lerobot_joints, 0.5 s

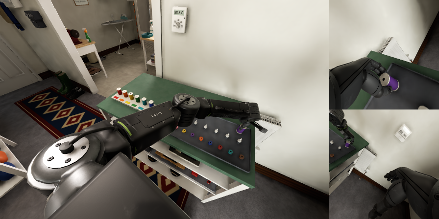R joints -67 76 95 125 88 -81 21, 376 -428 282, 0 0 -100, 100 0 0, 81, tips 13 -10 103, 18 89 104, 3 90 105, -11 90 102, -24 88 86. L joints 78 -4 -94 45 56 -51 47, 666 -78 46, 0 0 -100, -97 26 0, 24, tips 12 -20 104, 20 -58 105, 5 -57 105, -8 -34 54, -18 -33 48. Torso joints 737. Base. Head 38 46. Camera 117 47 559, 55 43 -72, 61 -79 0
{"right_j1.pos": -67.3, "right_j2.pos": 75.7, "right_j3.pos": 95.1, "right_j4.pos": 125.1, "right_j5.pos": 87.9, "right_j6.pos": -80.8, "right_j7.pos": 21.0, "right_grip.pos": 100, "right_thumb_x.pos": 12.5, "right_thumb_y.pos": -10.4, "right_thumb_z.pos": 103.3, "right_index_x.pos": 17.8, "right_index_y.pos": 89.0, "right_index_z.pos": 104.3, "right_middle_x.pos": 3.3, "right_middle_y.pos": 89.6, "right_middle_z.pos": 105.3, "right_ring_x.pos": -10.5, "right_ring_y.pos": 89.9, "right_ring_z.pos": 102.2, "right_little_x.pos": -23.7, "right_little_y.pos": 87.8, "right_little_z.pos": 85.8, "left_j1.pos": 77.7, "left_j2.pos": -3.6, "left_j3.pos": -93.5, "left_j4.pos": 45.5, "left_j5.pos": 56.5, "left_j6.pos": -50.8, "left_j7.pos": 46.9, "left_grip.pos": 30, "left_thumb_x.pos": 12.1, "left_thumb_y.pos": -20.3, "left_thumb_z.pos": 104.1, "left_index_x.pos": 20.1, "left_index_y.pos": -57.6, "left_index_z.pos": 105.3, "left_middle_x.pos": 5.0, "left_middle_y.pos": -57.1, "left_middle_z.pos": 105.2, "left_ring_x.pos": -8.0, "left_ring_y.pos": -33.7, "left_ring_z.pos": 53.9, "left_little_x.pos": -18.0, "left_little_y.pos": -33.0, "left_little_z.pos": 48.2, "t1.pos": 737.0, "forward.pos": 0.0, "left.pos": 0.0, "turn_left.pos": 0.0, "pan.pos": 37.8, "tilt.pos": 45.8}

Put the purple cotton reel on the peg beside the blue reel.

{"right_j1.pos": -67.3, "right_j2.pos": 75.7, "right_j3.pos": 95.2, "right_j4.pos": 125.2, "right_j5.pos": 87.9, "right_j6.pos": -80.9, "right_j7.pos": 21.2, "right_grip.pos": 100, "right_thumb_x.pos": 12.5, "right_thumb_y.pos": -10.3, "right_thumb_z.pos": 103.3, "right_index_x.pos": 17.8, "right_index_y.pos": 89.0, "right_index_z.pos": 104.3, "right_middle_x.pos": 3.3, "right_middle_y.pos": 89.6, "right_middle_z.pos": 105.3, "right_ring_x.pos": -10.6, "right_ring_y.pos": 89.9, "right_ring_z.pos": 102.2, "right_little_x.pos": -23.7, "right_little_y.pos": 87.8, "right_little_z.pos": 85.8, "left_j1.pos": 82.8, "left_j2.pos": 7.7, "left_j3.pos": -91.8, "left_j4.pos": 64.7, "left_j5.pos": 54.3, "left_j6.pos": -60.9, "left_j7.pos": 56.6, "left_grip.pos": 12, "left_thumb_x.pos": 13.4, "left_thumb_y.pos": -33.1, "left_thumb_z.pos": 101.1, "left_index_x.pos": 19.1, "left_index_y.pos": -49.6, "left_index_z.pos": 103.3, "left_middle_x.pos": 5.0, "left_middle_y.pos": -50.9, "left_middle_z.pos": 103.0, "left_ring_x.pos": -7.9, "left_ring_y.pos": -33.6, "left_ring_z.pos": 50.6, "left_little_x.pos": -17.4, "left_little_y.pos": -33.8, "left_little_z.pos": 44.6, "t1.pos": 736.9, "forward.pos": 0.0, "left.pos": 0.1, "turn_left.pos": 0.0, "pan.pos": 37.7, "tilt.pos": 45.8}
